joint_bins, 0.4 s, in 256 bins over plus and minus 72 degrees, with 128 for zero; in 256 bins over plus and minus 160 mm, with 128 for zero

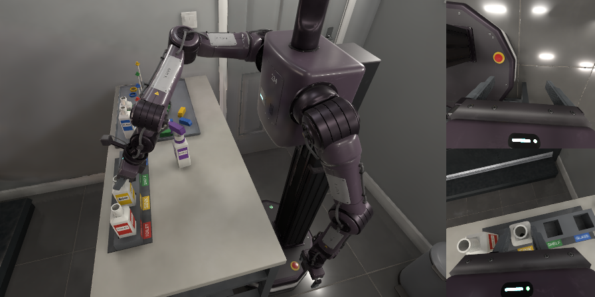R joints 101 -5 -114 69 -65 -16 -10, 631 53 1005, 57 -6 -82, -10 -100 0, 42. L joints -22 21 -58 35 8 -6 59, -58 281 445, -1 0 -100, 0 100 0, 110. Torso joints 779. Base. Camera 402 613 1625, -14 -71 -69, -98 20 0

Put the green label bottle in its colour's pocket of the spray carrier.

137 134 132 135 123 133 128 131 129 127 128 126 128 129 128 255 130 128 128 128
